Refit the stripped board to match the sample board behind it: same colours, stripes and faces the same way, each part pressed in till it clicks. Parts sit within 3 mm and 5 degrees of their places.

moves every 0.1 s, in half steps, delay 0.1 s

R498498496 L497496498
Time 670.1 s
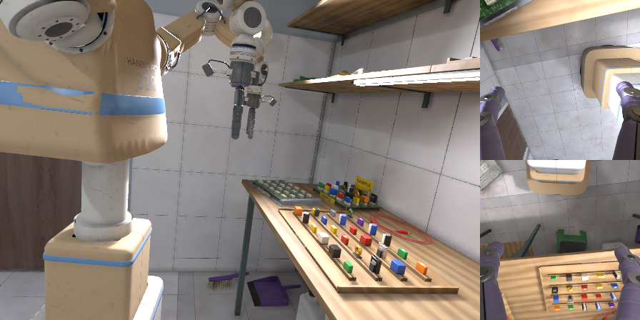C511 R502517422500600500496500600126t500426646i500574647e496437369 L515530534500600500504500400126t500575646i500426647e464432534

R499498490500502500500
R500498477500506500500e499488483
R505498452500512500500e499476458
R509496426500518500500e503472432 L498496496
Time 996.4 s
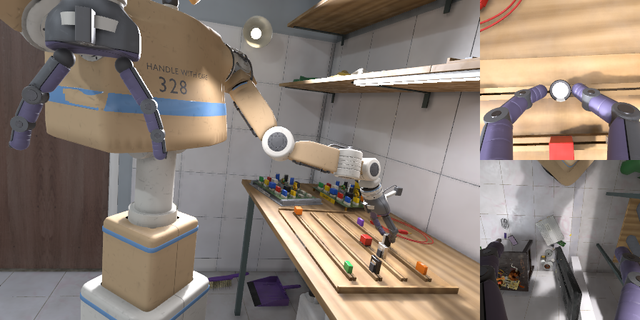C511 R463517334500600500598500518126t500426646i500574647e415441311 L627589465551586508515500401026t500521646i500478647e534528468

Lt500499500i500502500
Lt500495498i500508497
Lt500489495i500517493
Lt500485493i500523490
L498496502
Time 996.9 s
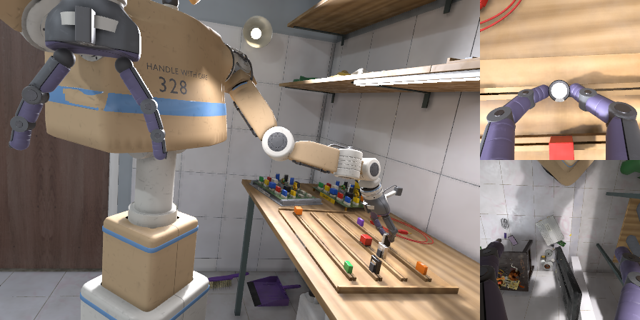C511 R463517334500600500598500518126t500426646i500574647e415441311 L627589465551586508515500401020t500518646i500481646e534528468

L498484502
L498468502t500486495
L498444504
L496428510
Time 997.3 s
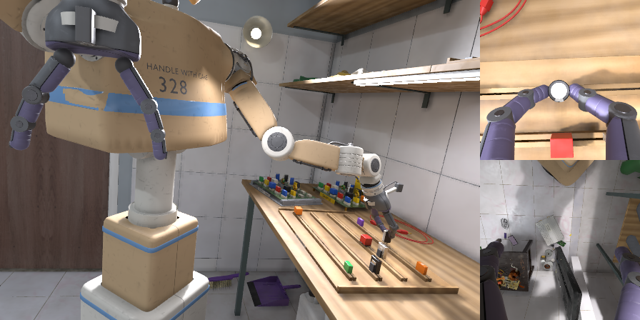C511 R463517334500600500598500518126t500426646i500574647e415441311 L627585465551586508515500401019t500517645i500481646e534528468

L489436526500498500500e508504516
L477454546500496500500
L461474573500494500500
L452486593500494502500
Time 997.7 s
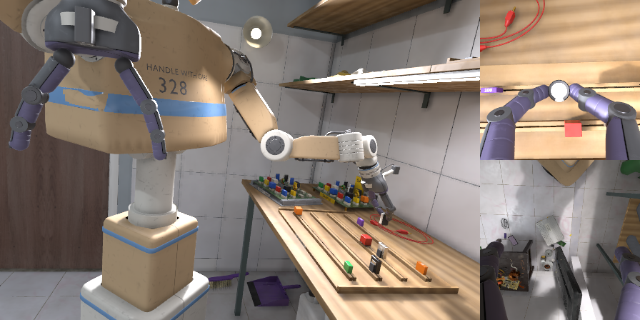C511 R463517334500600500598500518126t500426646i500574647e415441311 L624573471551585509517500401019t500517646i500481646e535530471

L446492603500494502500e483534574
L446492605500494502500e484532600
L446494607500494500500e478526626
L446496605500494502500e471520631
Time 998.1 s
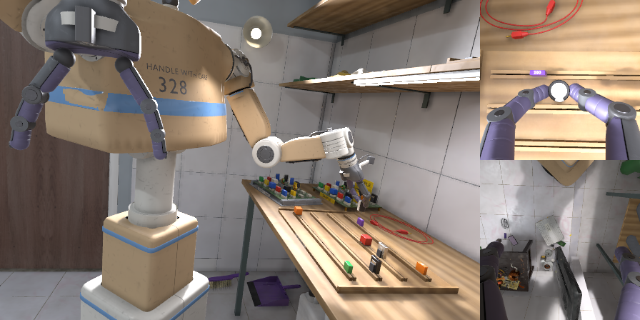C511 R463517334500600500598500518126t500426646i500574647e415441311 L613572492551585510521500402019t500517646i500481646e530538487

L444496605500494502500e456516613
L444494605500494502500e442516577
L444496603500492502500e437518539
L444496605502492500500e444516513
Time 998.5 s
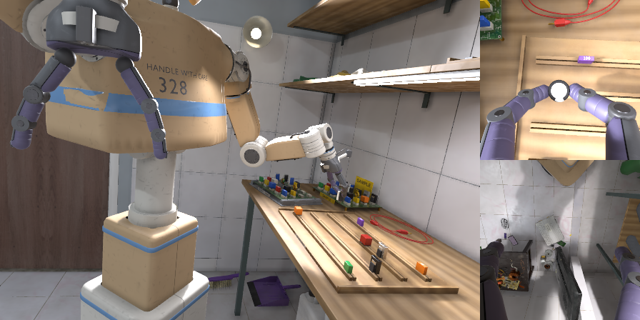C511 R463517334500600500598500518126t500426646i500574647e415441311 L602571514550586512525500403019t500517646i500481646e521542509

L446498603502494500500e458514495
L448498601500494500500e474512487
L446500605500492500500
L446500603502492500500
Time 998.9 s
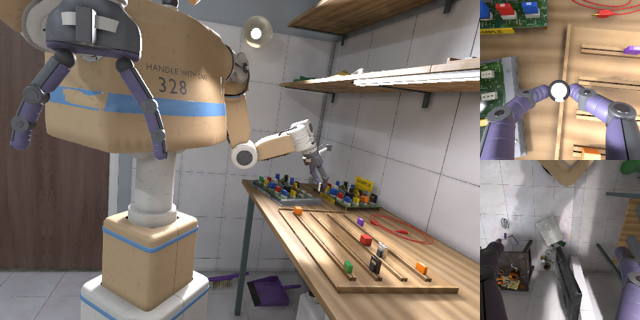C511 R463517334500600500598500518126t500426646i500574647e415441311 L591571535550586514529499404019t500517646i500481646e511546509

L444502605502492502500
L446502603502494502500
L446504603502494500500
L446504603502492500500
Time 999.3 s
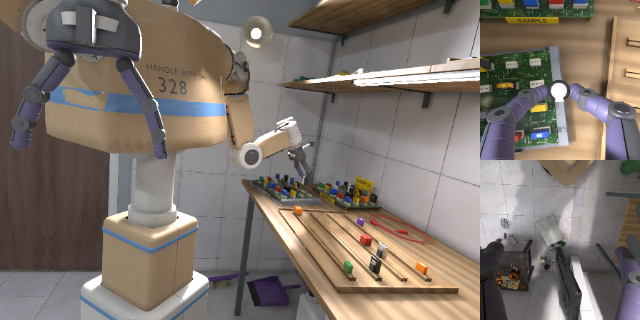C511 R463517334500600500598500518126t500426646i500574647e415441311 L579572557549586517533499406019t500517646i500481646e513546506

L448504601502492502500
L448504601502492502500
L454504587
L461502571500496500500
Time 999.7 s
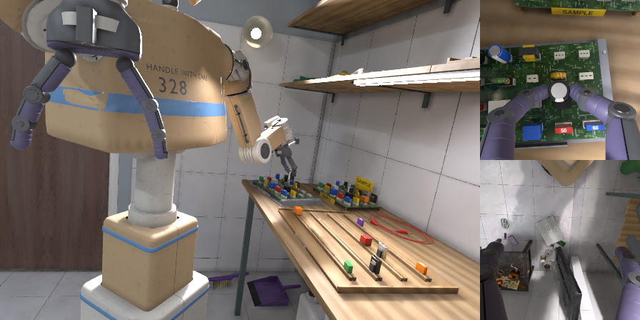C511 R463517334500600500598500518126t500426646i500574647e415441311 L568573578548586519538499407019t500517646i500481646e521542510

L471500553502496500500
L483498530502496502500
L490498514
hold
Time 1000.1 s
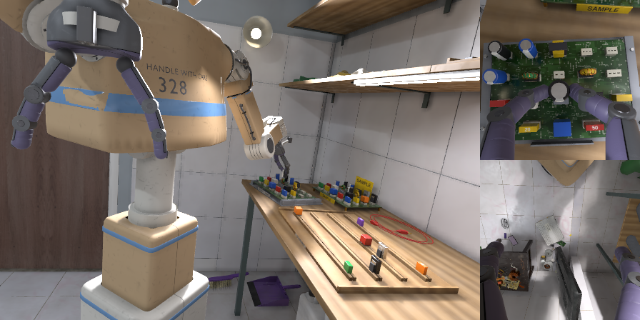C511 R464517334500600500598500518126t500426646i500574647e415441311 L563574587547586520540500408019t500517646i500481646e525539516

hold
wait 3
L498496498
hold
L498496498
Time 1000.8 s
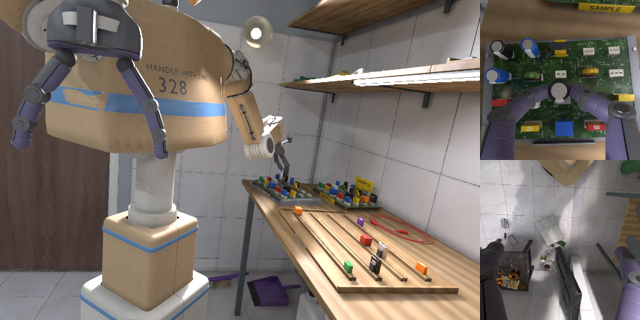C511 R464517334500600500598500518126t500426646i500574647e415441311 L563574587547586521540500408019t500517646i500481646e524539516

hold
hold
L508500504t500483493i500525489
L520502508t500480490i500530485
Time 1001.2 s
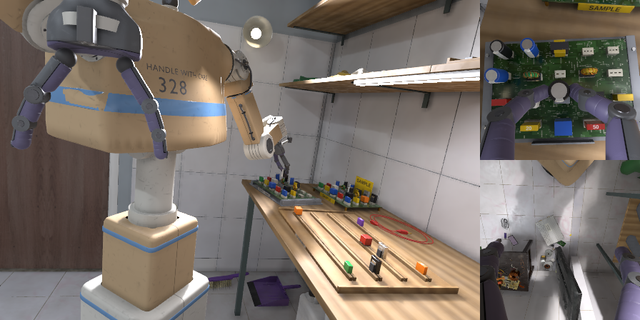C511 R464517334500600500598500518126t500426646i500574647e415441311 L563573587547586521540500408019t500517646i500481646e524539516

L532508513t500479490i500531485
L536516515
L526530511
L510542506
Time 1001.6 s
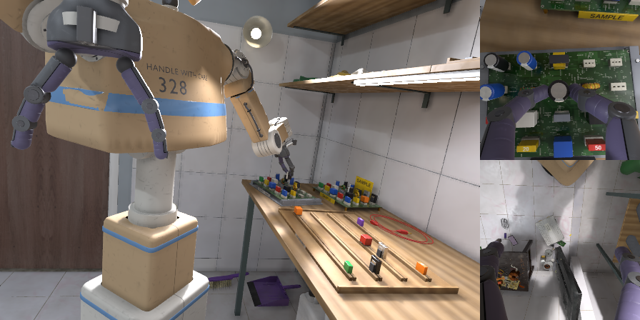C511 R464517334500600500598500518126t500426646i500574647e415441311 L570577590547586520540500408018t500517645i500482646e531535517

L500536502
L498524500
L498518498
L498516498
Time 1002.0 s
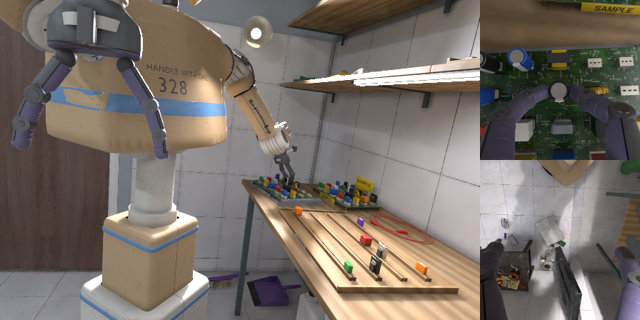C511 R464517335500600500598500518126t500426646i500574647e415441311 L571584590547586520540500408018t500517645i500482646e536532515

L498516498
L500518500
L500518500
hold
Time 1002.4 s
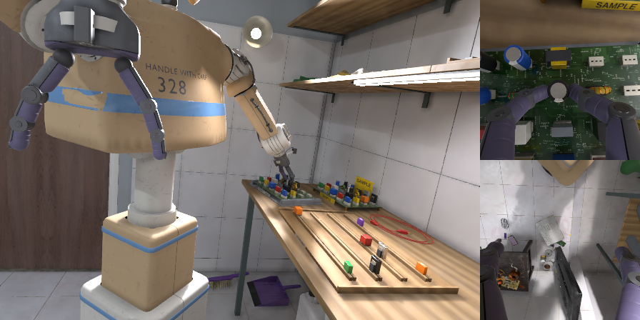C511 R463517334500600500598500518126t500426646i500574647e415441311 L571586590547585521540501408018t500516645i500481646e537531515

hold
hold
L498502500
L498496500
L498496500
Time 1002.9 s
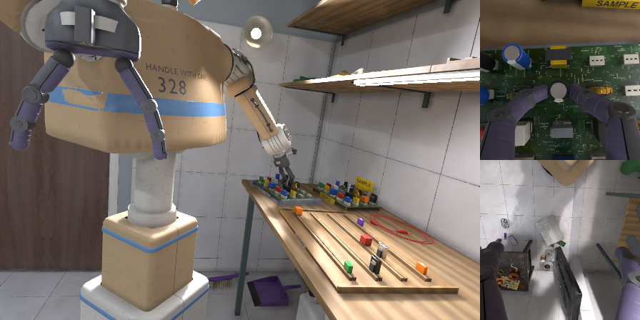C511 R463517334500600500598500518126t500426646i500574647e415441311 L571587590547586521540501408018t500516645i500481646e537531514

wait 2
Lt500484493i500525489
Lt500495498i500509497
Lt500501500i500499500
Lt500503500i500497500
Lt500503500i500497500
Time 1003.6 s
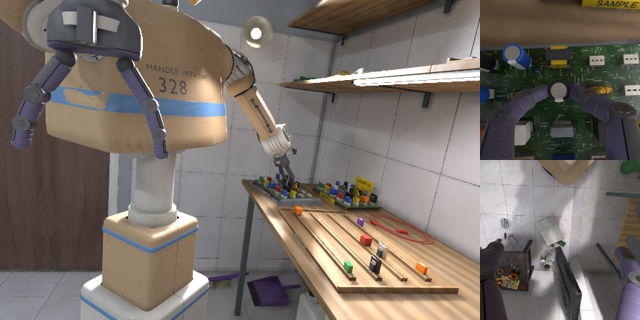C511 R464517334500600500598500518126t500426646i500574647e415441311 L571587590547586521540500408021t500518645i500480646e537531515

hold
hold
Lt500502500
L498494500t500503500
L498484500i500499500
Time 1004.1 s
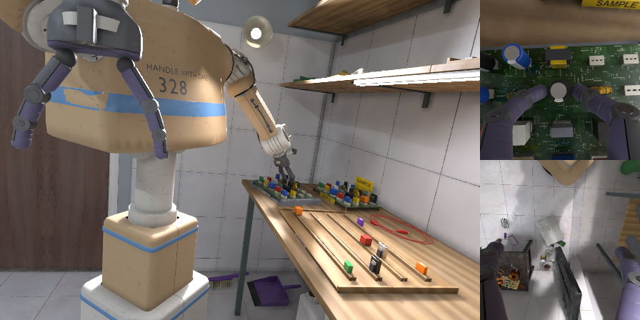C511 R464517334500600500598500518126t500426646i500574647e415441311 L571587590547586521540500408027t500521645i500478646e537531514

L496472500t500502501
L496454502
L494442508500500498500t500502501i500498501
L485450526502500496500
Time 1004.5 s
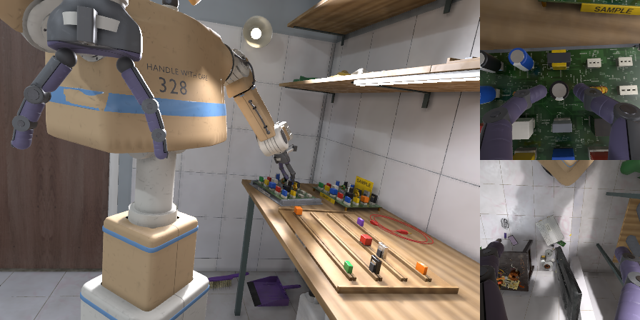C511 R464517334500600500598500518126t500426646i500574647e415441311 L571581590547586521540500408031t500524646i500477646e535533515

L475472547502500492500
L463492569504500488500i500499500
L456504581506500486500
L458508579506500488500
